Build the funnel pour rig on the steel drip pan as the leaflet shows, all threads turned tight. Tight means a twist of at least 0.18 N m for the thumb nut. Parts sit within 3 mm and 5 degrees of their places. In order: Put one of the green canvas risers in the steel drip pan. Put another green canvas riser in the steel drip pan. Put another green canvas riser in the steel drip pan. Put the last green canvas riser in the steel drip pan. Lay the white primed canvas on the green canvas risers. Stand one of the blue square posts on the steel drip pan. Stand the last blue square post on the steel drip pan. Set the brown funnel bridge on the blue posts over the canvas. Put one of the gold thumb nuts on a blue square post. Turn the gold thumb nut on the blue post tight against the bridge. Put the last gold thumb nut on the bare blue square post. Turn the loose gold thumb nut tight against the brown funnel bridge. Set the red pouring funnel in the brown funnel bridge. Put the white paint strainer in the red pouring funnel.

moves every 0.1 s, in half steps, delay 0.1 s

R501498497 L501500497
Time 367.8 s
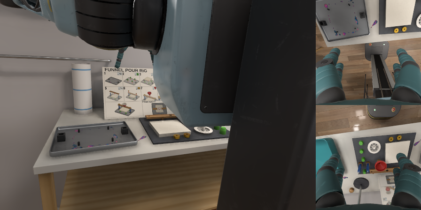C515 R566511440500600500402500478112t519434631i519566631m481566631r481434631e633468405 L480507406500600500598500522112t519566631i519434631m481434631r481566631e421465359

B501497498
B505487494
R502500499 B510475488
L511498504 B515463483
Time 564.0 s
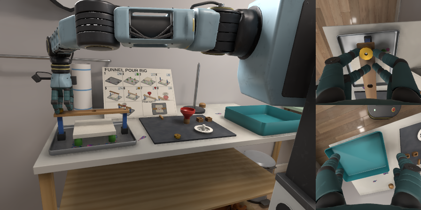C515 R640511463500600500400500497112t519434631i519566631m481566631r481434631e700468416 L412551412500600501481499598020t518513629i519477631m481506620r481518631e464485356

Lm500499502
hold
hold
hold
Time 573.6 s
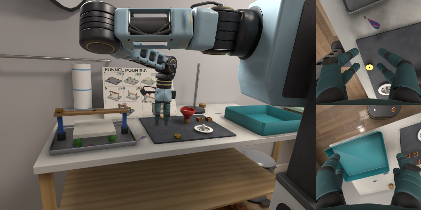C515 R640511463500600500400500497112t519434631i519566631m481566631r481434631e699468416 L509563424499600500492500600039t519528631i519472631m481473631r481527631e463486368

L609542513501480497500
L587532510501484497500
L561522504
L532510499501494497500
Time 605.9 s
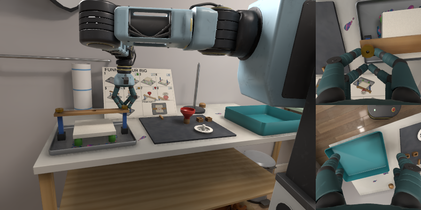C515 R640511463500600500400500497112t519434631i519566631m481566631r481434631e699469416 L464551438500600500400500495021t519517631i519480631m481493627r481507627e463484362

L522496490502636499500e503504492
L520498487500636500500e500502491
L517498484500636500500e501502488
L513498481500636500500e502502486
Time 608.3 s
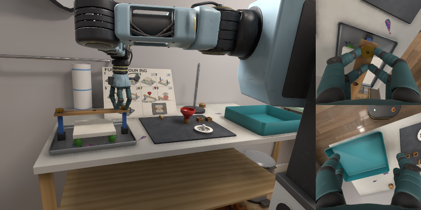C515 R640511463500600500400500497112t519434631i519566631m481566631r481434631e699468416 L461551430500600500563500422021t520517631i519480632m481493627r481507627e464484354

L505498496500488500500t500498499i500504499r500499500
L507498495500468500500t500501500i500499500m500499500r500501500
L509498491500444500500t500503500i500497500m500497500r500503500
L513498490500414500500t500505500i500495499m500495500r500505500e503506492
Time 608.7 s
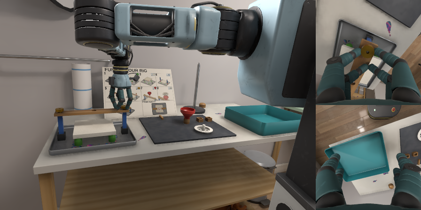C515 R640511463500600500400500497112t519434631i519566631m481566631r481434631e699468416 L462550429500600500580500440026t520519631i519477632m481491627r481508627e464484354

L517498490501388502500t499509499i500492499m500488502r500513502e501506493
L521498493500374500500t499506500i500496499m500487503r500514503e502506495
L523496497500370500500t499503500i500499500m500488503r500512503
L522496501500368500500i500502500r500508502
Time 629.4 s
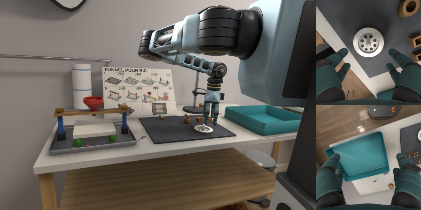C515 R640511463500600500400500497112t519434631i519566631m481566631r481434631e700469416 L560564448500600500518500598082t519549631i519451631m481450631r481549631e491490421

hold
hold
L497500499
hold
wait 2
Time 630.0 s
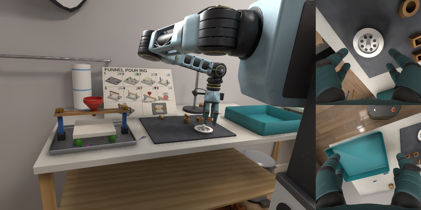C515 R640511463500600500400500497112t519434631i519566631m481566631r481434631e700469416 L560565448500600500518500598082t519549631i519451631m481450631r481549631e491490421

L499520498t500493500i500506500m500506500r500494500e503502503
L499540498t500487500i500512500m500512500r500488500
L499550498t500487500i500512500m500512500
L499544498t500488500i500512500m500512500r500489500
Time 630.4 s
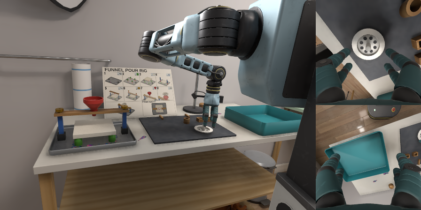C515 R640511463500600500400500497112t519434631i519566631m481566631r481434631e699469416 L560570448500600500518500598062t519538631i519460631m481459631r481541631e492492422

L499528498t500488500i500512500m500512500r500488500
Lt500488500i500512500m500512500r500488500
Lt500495500i500511500m500511500r500488500
Lt500496500i500505500m500505500r500495500
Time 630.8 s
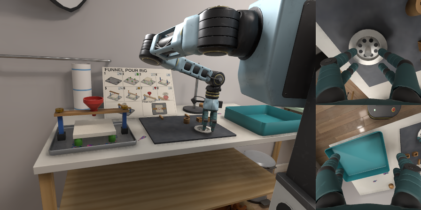C515 R640511463500600500400500497112t519434631i519566631m481566631r481434631e699469416 L560574448500600500518500598036t519525631i519473631m481472631r481528631e493493422

Lt500499500i500501500
Lt500493499i500508498m500509498r500491498
Lt500490500i500511500m500511500r500488500
Lt500489500i500512500m500512500r500488500
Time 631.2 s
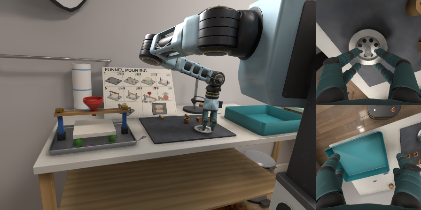C515 R640511463500600500400500497112t519434631i519566631m481566631r481434631e699469416 L560574448500600500518500598023t519519631i519480630m481480631r481520631e493493422

Lt500491501i500510501m500510501r500490501
Lt500496499i500506498m500507498r500493498
Lt500492496i500513494m500513494r500487494
Lt500488494i500519491m500517491r500483491
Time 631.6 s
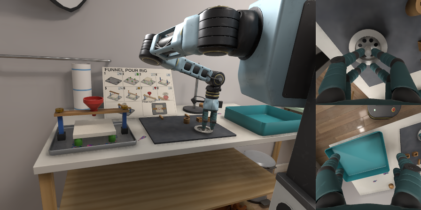C515 R640511463500600500400500497112t519434631i519566631m481566631r481434631e699469416 L560574448500600500518500598010t519512631i519487631m481491629r481509630e493493422

Li500517492m500513493r500486493
Lt500488495i500518492m500511495
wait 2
L496474495
L486450493
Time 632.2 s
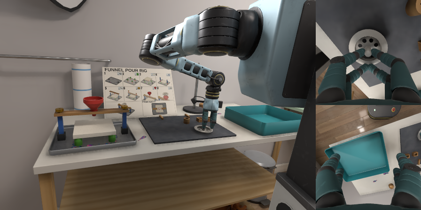C515 R640511463500600500400500497112t519434631i519566631m481566631r481434631e699469416 L560574448500600500518500598008t519512630i519487630m481494628r481506628e492493422

L458432488
L428426481
L403434477
L388444473
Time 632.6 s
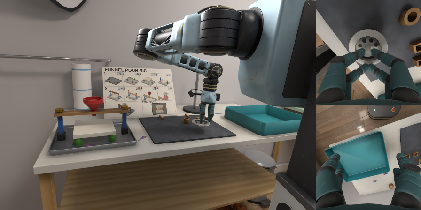C515 R640511463500600500400500497112t519434631i519566631m481566631r481434631e700469416 L552562446500600500518500598008t519511630i519487630m481494628r481506628e482487413

L382454471
L380456470
L380458470
L378458471
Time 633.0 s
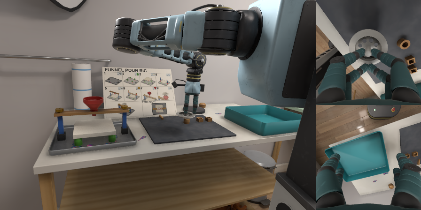C515 R640511463500600500400500497112t519434631i519566631m481566631r481434631e699469416 L528552441500600500518499598008t519511630i519487630m481494628r481506628e469484394

L378460471
L380460470
L380460470
L380458470
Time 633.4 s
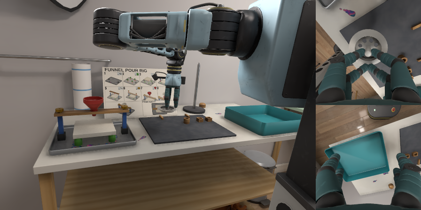C515 R640511463500600500400500497112t519434631i519566631m481566631r481434631e699469416 L509546437501600500518500598008t519511630i519487630m481494628r481506628e464484373

L378458471
L379458468e507512421
Re498496501 L380458470e507514431
L380458470e508514444
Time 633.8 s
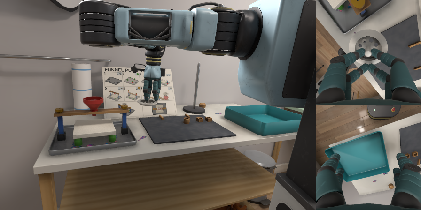C515 R640511463500600500400500497112t519434631i519566631m481566631r481434631e699469416 L488539432500600500518500598008t519511630i519487630m481494628r481506628e464485357

L378458471e507506457
L378460471e507508466
L380460470
L380460470
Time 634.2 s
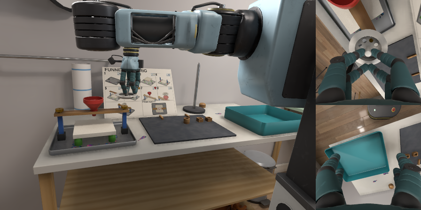C515 R640511463500600500400500497112t519434631i519566631m481566631r481434631e699468416 L466532427501600500518500598008t519511630i519487630m481494628r481506628e465487350

L380470470
L387484471
L413508477
L447524484
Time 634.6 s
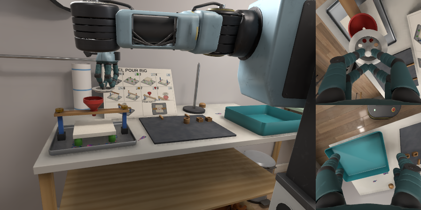C515 R640511463500600500400500497112t519434631i519566631m481566631r481434631e699468416 L445527422501600500518500598008t519511630i519487630m481494628r481506628e465486350

L474524492
hold
hold
hold
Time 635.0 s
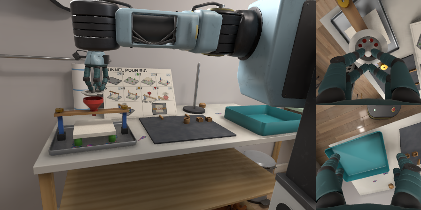C515 R640511463500600500400500497112t519434631i519566631m481566631r481434631e699468416 L440531421500600500518500598008t519511630i519487630m481494628r481506628e465486349

hold
hold
L504498498
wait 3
L504508498
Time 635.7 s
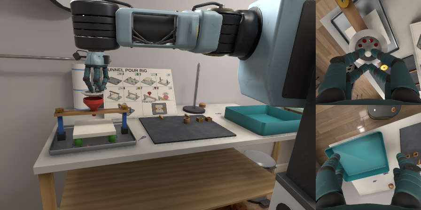C515 R640511463500600500400500497112t519434631i519566631m481566631r481434631e699468416 L440531421500600500518500598008t519511630i519487630m481494628r481506628e466486349

L504518498e501510502
L504522498e501508497
L504522498
L503520497
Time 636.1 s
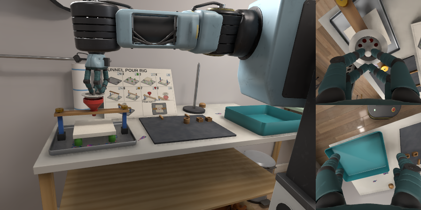C515 R640511463500600500400500497112t519434631i519566631m481566631r481434631e699468416 L441534421500600500518500598008t519511630i519487630m481494628r481506628e466487349

L503516497
L501510497
L502504499
hold
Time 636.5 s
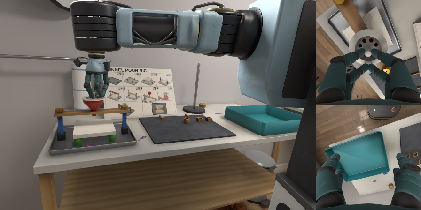C515 R640511463500600500400500497112t519434631i519566631m481566631r481434631e699468416 L441537421500600500518500598008t519511630i519487630m481494628r481506628e466487349

hold
L502498499t500494498i500510496m500506497r500494497
L501494497t500501500i500499500m500501500r500501500
L501476497t500502500i500498500m500498500r500502500
L503452497t500504500i500496500m500496500r500504500
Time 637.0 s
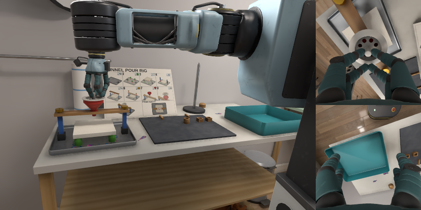C515 R640511463500600500400500497112t519434631i519566631m481566631r481434631e699468416 L441536421500600500518500598012t519513630i519485631m481493628r481508628e466487349

L512422493t500511500i500490500m500487501r500512501
L525402487t500523500i500477500m500474502r500525502
L549404472m500474502r500526502
L569418459t500514500i500486500m500480501e509486466
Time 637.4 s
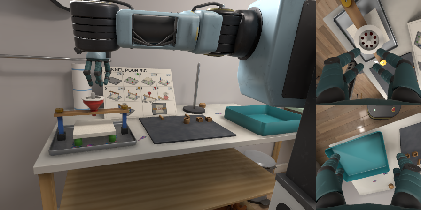C515 R640511463500600500400500497112t519434631i519566631m481566631r481434631e699468416 L444521419499600500518500598048t519533631i519468631m481473630r481527630e466486348

L574444454r500511501e512480458
L564468461e513478459
L540486476e507486477
L519494487i500499500e502494490
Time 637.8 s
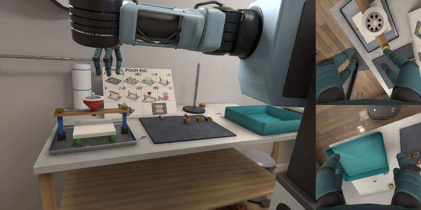C515 R640511462500600500400500497112t519434631i519566631m481566631r481434631e699468416 L455513413499600500518500598059t519538631i519463631m481463630r481537631e468483341

Le499498498
hold
hold
hold
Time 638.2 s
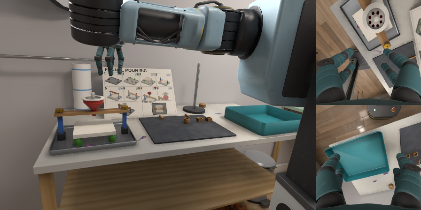C515 R640511463500600500400500497112t519434631i519566631m481566631r481434631e699468416 L456513412500600500518500598059t519538631i519462631m481463630r481537631e468482341

hold
hold
hold
hold
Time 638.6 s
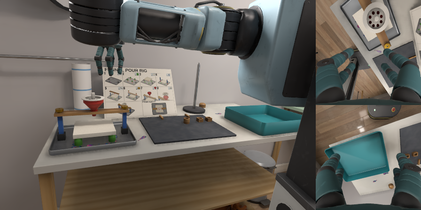C515 R640511463500600500400500497112t519434631i519566631m481566631r481434631e699468416 L456513412500600500518500598059t519538631i519462631m481463630r481537631e468482341

hold
hold
hold
hold
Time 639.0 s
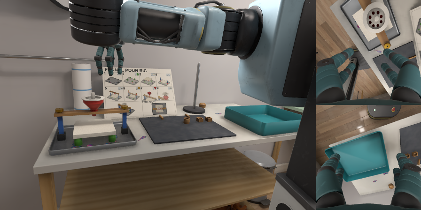C515 R640511463500600500400500497112t519434631i519566631m481566631r481434631e699468416 L456513412500600500518500598059t519538631i519462631m481463630r481537631e468482341

done
